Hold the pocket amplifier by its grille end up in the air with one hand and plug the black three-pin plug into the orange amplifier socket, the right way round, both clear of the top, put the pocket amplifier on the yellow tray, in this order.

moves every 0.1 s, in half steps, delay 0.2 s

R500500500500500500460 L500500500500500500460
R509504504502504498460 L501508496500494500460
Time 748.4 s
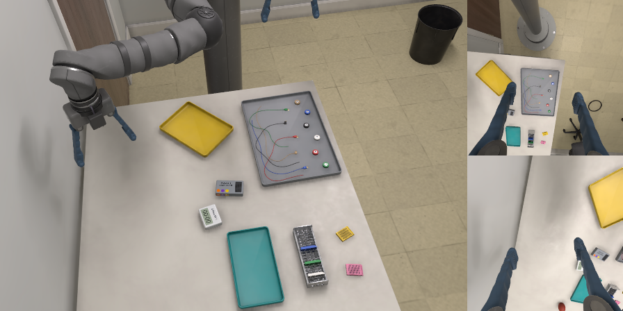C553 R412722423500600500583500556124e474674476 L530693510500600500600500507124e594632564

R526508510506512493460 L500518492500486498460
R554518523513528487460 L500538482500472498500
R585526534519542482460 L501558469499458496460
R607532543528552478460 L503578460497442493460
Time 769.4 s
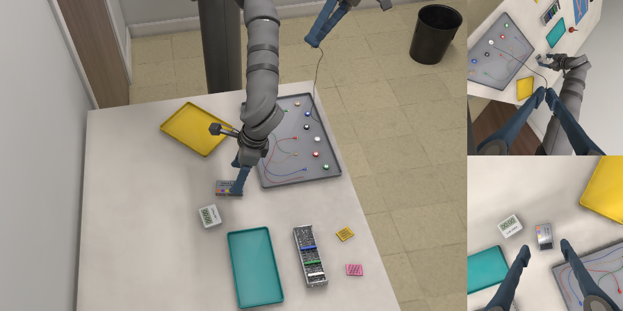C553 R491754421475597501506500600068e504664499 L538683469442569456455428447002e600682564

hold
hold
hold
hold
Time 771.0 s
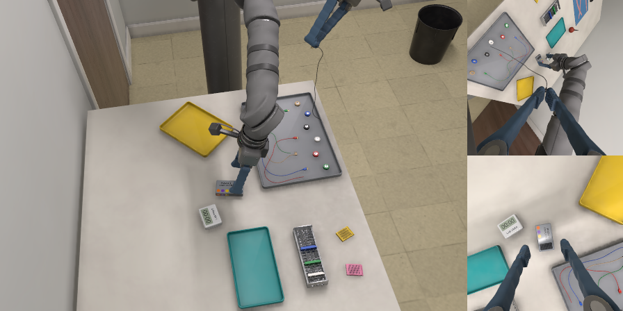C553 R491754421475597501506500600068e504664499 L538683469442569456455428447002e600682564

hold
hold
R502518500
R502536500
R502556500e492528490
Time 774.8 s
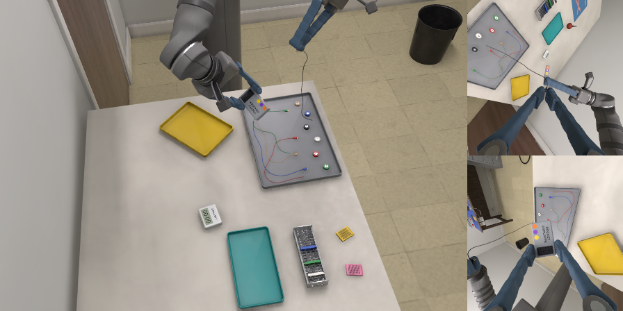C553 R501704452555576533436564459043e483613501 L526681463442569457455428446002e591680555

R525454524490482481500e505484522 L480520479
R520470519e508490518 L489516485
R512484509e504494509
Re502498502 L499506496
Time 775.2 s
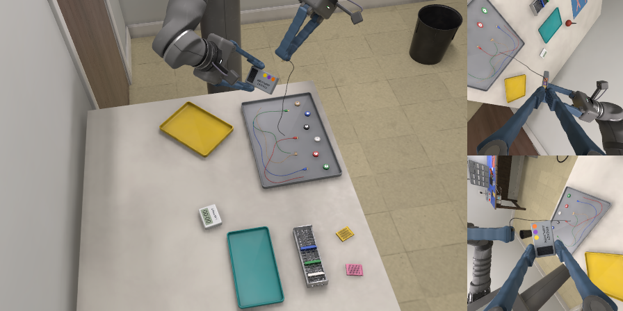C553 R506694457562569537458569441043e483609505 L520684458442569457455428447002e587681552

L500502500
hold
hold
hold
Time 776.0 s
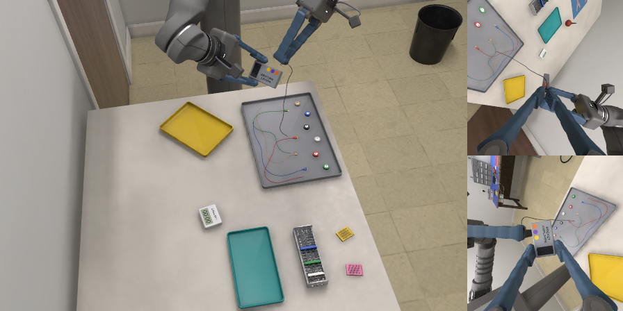C553 R507693458562569537458569441043e484609506 L519685457442569456455428447002e587682552

hold
hold
hold
hold
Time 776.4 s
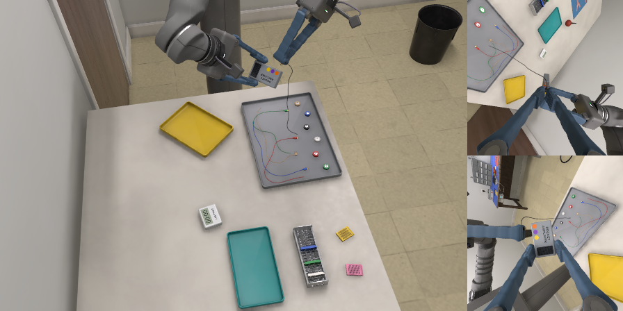C553 R507693458562569537458569441043e484609506 L519685457442569456455428447002e587682552

hold
hold
hold
hold
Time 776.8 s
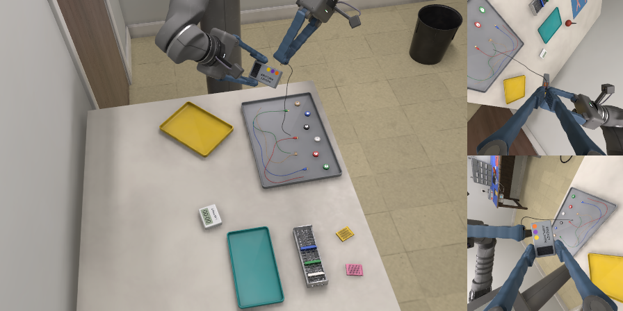C553 R507693458562569537458569441043e484609506 L519685457442569456455428447002e587682552

hold
hold
hold
hold
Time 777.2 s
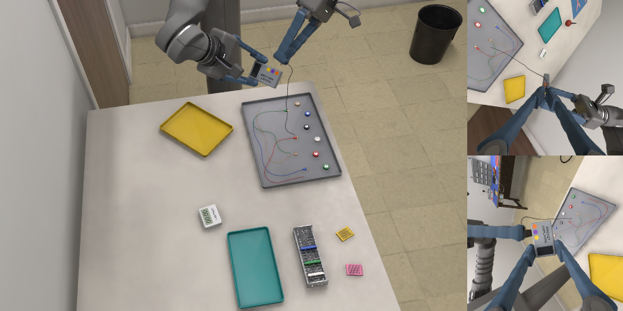C553 R507693458562569537458569441043e484609506 L519685457442569456455428447002e587682552

hold
hold
hold
hold
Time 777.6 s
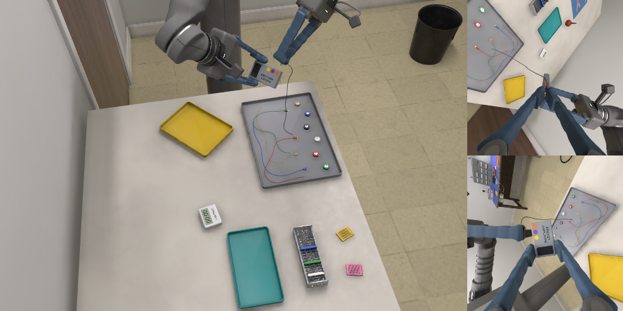C553 R507693458562569537458569441043e484609506 L519685457442569456455428447002e587682552

hold
hold
hold
hold
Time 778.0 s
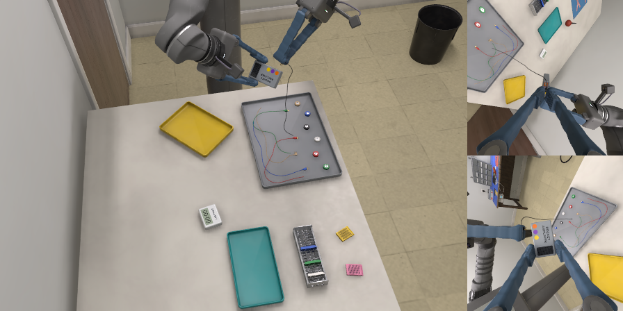C553 R507693458562569537458569441043e484609506 L519685457442569456455428447002e587682552

hold
hold
hold
hold
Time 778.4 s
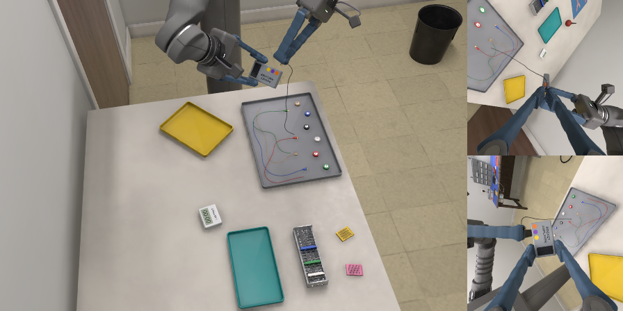C553 R507693458562569537458569441043e484609506 L519685457442569456455428447002e587682552

hold
hold
hold
hold
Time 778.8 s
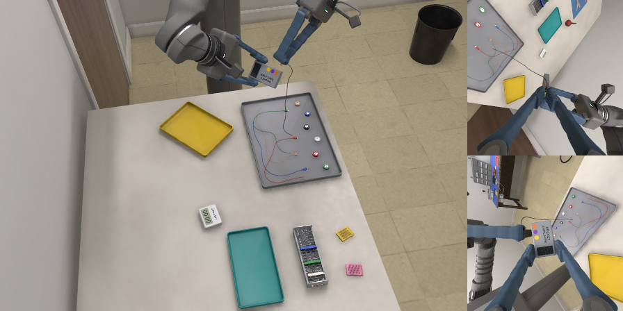C553 R507693458562569537458569441043e484609506 L519685457442569456455428447002e587682552

L498502498500498500500
L497504495500496498500
L497506495498496498500
L497506495498496498500
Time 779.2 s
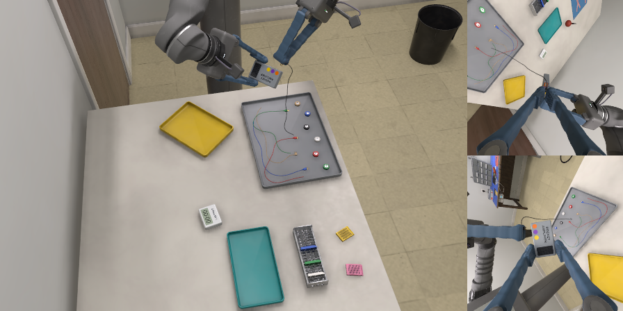C553 R507693458562569537458569441043e484609506 L519685457442569456456428446002e586682552

hold
L498502498
hold
hold
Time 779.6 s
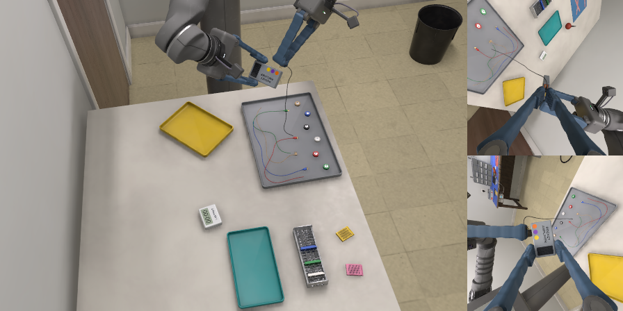C553 R507693458562569537458569441043e484609506 L519686456444569454456428446002e586682552

hold
L498504498494490492500
L497506495489482487500
L497506497489484487500
L497506495
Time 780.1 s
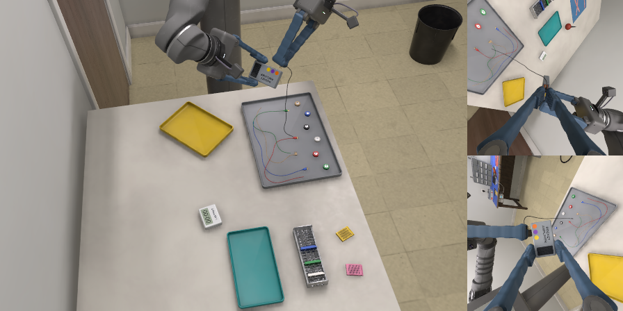C553 R507693458562569537458569441043e484609506 L518686456447569451456428446002e587683552

L497508495
L495508493
L495510493
R502498502500498498500 L494510490502502500500
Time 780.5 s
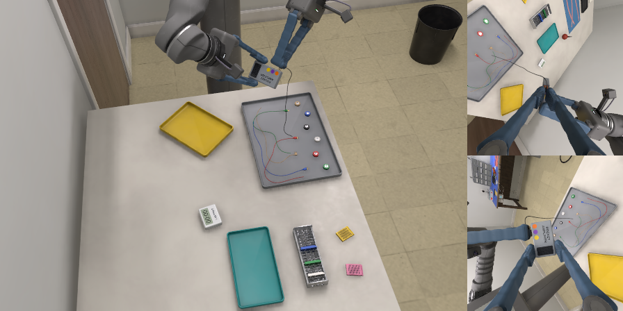C553 R506693458562569537458569442043e484609506 L518687455453570446456428446002e587683553

L494514490
L492514490502502502500
L492516490
L492516488502502502500
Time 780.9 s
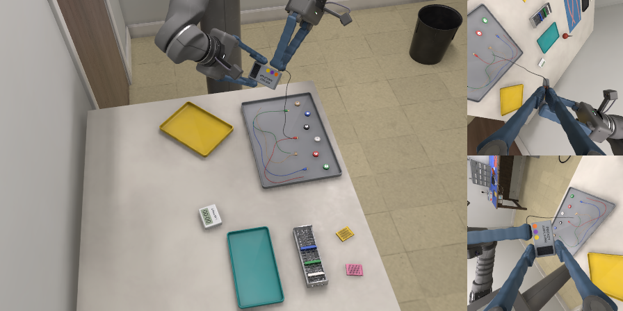C553 R506693458562569537457569442043e484609505 L517688454452570447456428446002e586683552

L490514490
L490512491
hold
hold
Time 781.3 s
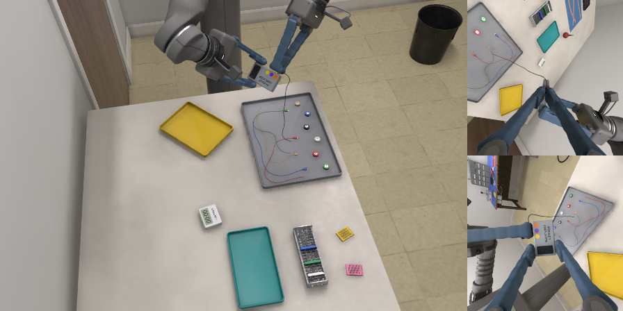C553 R506693457562570536456569443044e484609505 L517689453451570447456428446002e585684552

L494506499
L496502501500500498500
L499498504498500498500
L499498506
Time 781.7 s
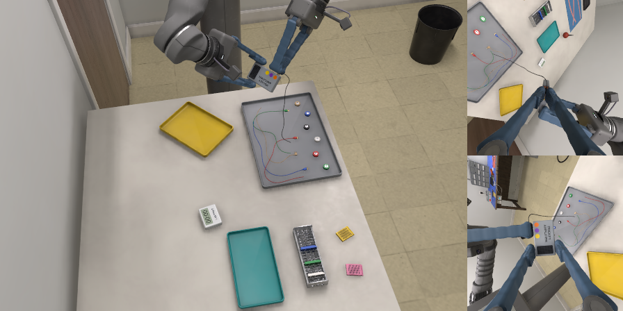C553 R506693458562570537456569443044e484609505 L517689453451570447456428446002e585684552

L497498503
L496500501500500500500
hold
L496502501
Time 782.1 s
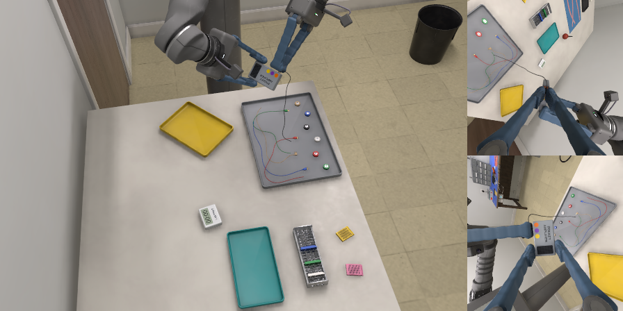C553 R506693458562569537458569442044e484609505 L518689454453570446455428446002e586683552

hold
hold
L498502498502504502500
L501500496503506505500
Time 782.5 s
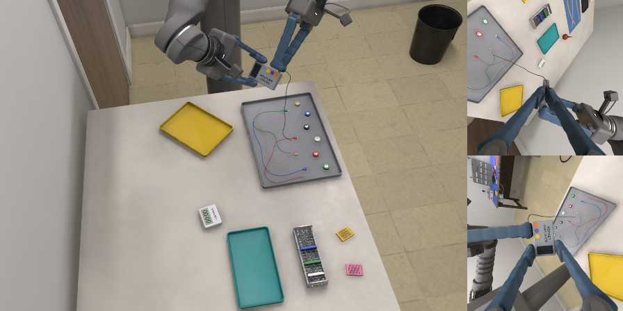C553 R506693458562569537458570442043e484609505 L518689454453570446456428446002e586683552

R502498500 L501502496503508507500
L499504496503508505500
L497506493503506505500
L495508493503504503500
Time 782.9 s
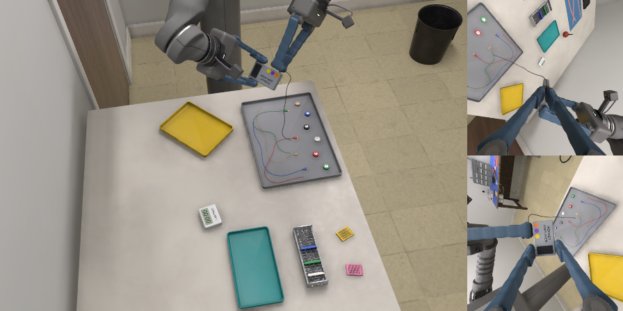C553 R506693458562569537458570442043e484609505 L518688454449569449456428447002e586683552

L494510490503504503500
L494512490503504503500
L496512491503504505500
L496512491503504503500
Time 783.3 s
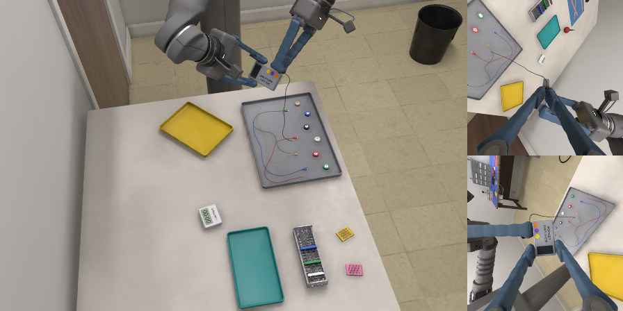C553 R506693457562569537457569442043e484609505 L517689453446569452456428447002e585683551

L495512493502504502500
L495508493500502500500
L498506498498498498500
L500502500498496498500
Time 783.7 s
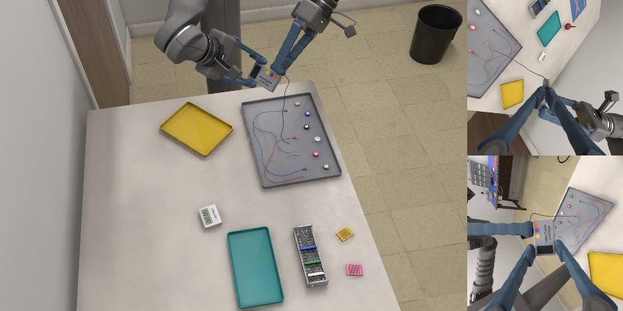C553 R506693457562570536456569443044e484609505 L517690453443569454456428447002e584683551

L501498504497494495500
L503498505497494495500
L502498502
hold
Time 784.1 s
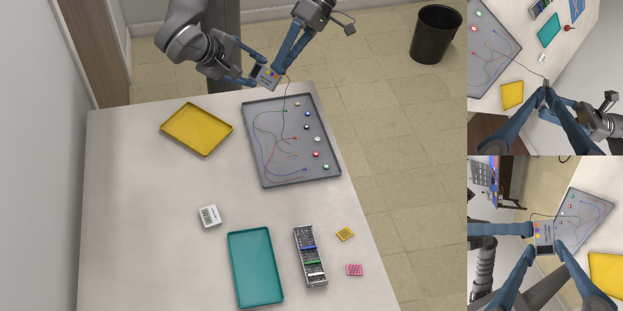C553 R506693458562569537458570442044e484609505 L518689453446569451456428447002e585683552

hold
hold
L502498500
hold
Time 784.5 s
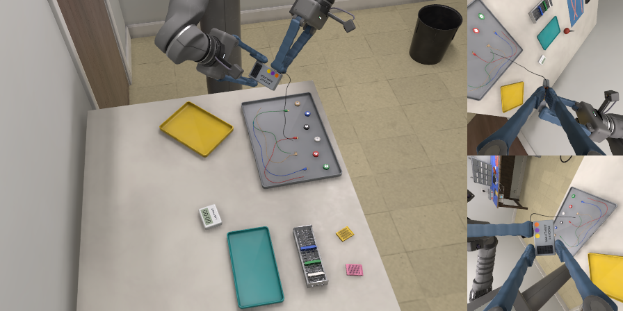C553 R506693458562569537458570442044e483609505 L518689454447569451456428447002e585683552

L504498501
L502498500
hold
hold
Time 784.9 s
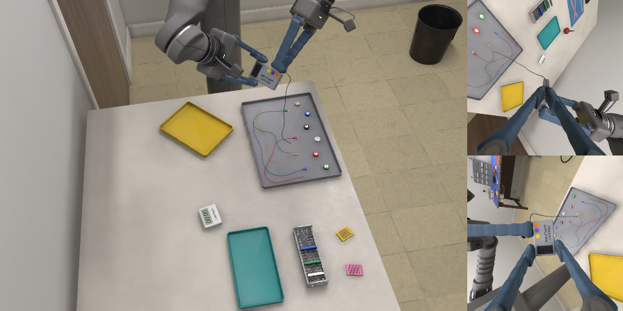C553 R507693458562569537459570442044e483609505 L518689454447569451456428447002e586683552

hold
hold
hold
hold
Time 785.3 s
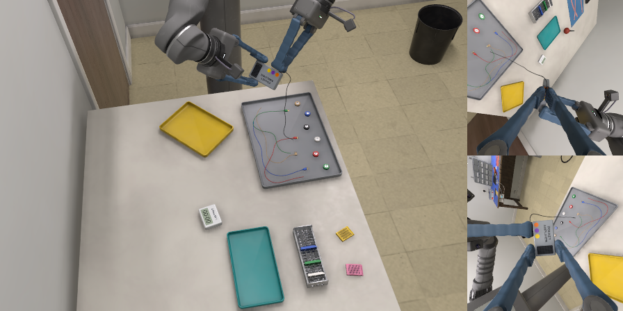C553 R507692458563568537459570442044e483609505 L518688454447569451456428447002e586683552

hold
hold
L502500500500500500510
hold
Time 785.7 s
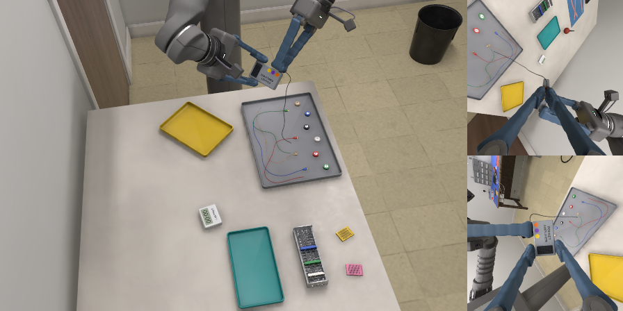C553 R507692458563568537459570442044e483609505 L518688454447569451456428447002e586683552

hold
hold
hold
L498500500
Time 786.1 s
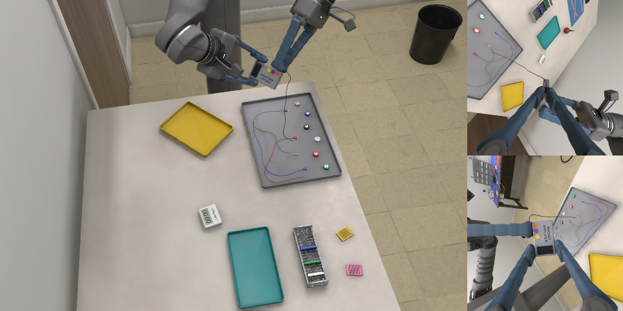C553 R506693458562569538458570442043e483609505 L518688454447569451456428447016e586683552

hold
L503496503
L508488508
L519478517
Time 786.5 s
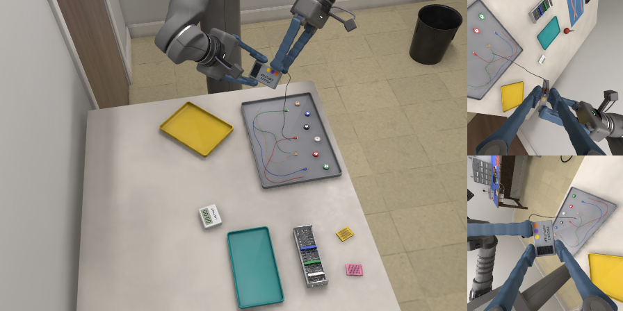C553 R506693458562569538459570441043e483609505 L518688454447569451456428447016e586683552

L527472525
R491510502498500502500 L542474532
R481524504493500505500 L551478538
R461548508488500509500 L551488536e536506533
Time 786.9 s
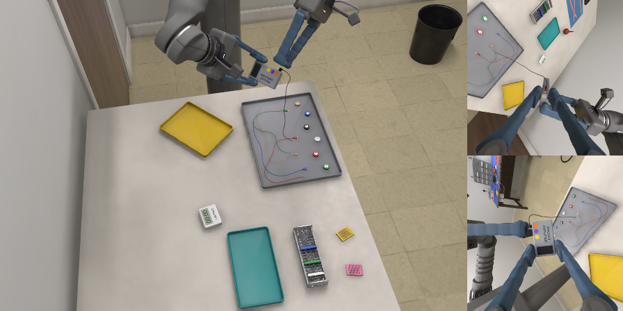C553 R506693458562569538459570441043e483609505 L522685457447569450456428447016e590681555

R444568510483500512500 L542494530
R430586511478502515500 L525500518
R421592513475502519500
R421596515475500521500 L502500502
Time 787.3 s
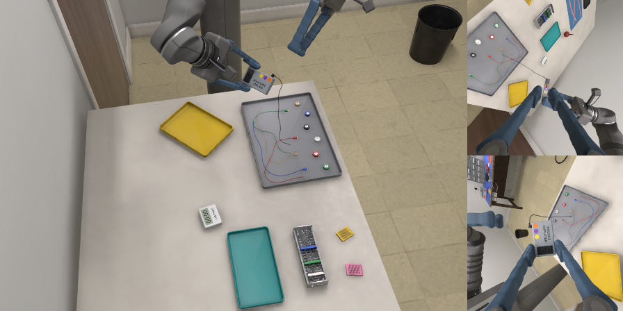C553 R499702459559575532455563436043e486611506 L530682463447569450456428447016e596682560

R421596515475500521500
R422598517474500523500
R426598520472502524500
R429600525469500528500e550552516
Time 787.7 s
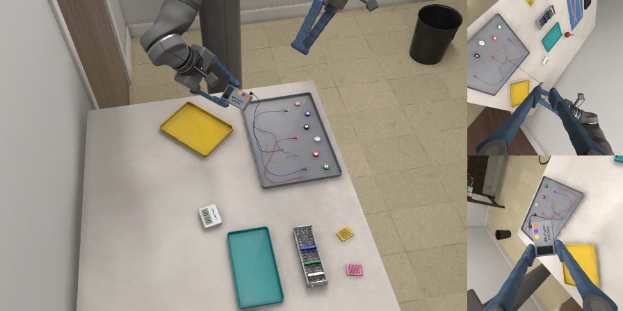C553 R485719462550585519448546428043e492617506 L531682464447569451456428447016e596682560

R433602526467500529500e534536512
R434602528469500530500e521528505
R434600530469502528500e513528497
R439598535474502525500e521548490
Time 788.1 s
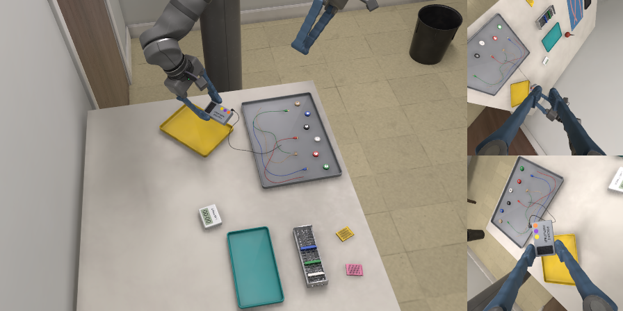C553 R472738466535593501443523421043e498625507 L531682464447569451456428447016e596682560

R446594539479502522500e527568490
R460582538
R473570535494500509500
R486552524
